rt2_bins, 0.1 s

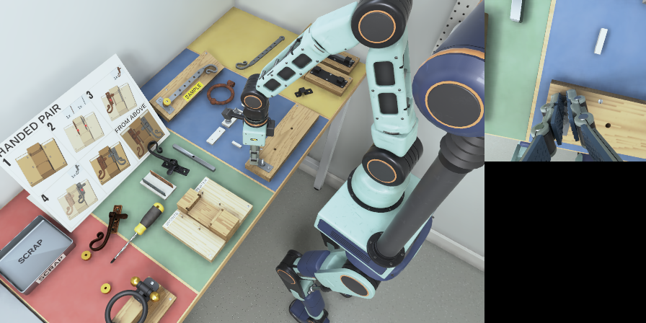R 362 105 42, 0 0 -100, 58 -82 0, 8. Base. Camera -68 633 1045, 37 -41 -83, -74 -67 -1

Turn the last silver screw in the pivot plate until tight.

0 129 127 128 128 128 85 255 128 128 128
